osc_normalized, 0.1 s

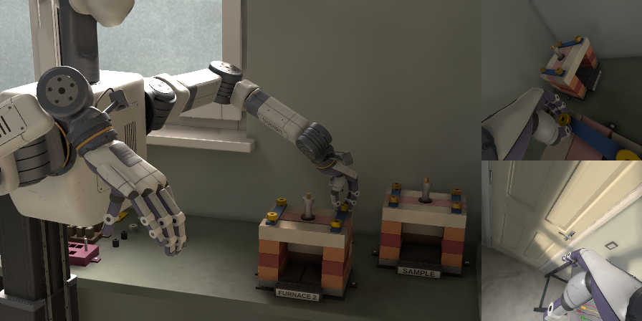R 419 -381 491, 0 0 -100, 100 0 0, 96, tips 15 -12 123, 21 106 124, 4 106 125, -13 107 122, -28 104 102. L 442 578 205, -1 0 -100, -45 -89 0, 20, tips 16 -29 124, 24 -64 125, 6 -64 125, -10 -41 58, -21 -40 53. Base. Camera 929 -1181 896, -39 87 -30, 91 41 0

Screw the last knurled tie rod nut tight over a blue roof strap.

[0.000, 0.000, 0.000, 0.000, 0.000, 0.000, -1.00, 0.000, 0.000, 0.000, 0.000, 0.000, 0.000, 0.000, 0.000, 0.000, 0.000, 0.000, 0.000, 0.000, 0.000, 0.000, -0.003, -0.003, 0.002, -0.004, -0.003, -0.266, 0.89, 0.000, 0.000, 0.000, 0.000, 0.000, 0.000, 0.000, 0.000, 0.000, 0.000, 0.000, 0.000, 0.000, 0.000, 0.000, 0.000, 0.000, 0.000]
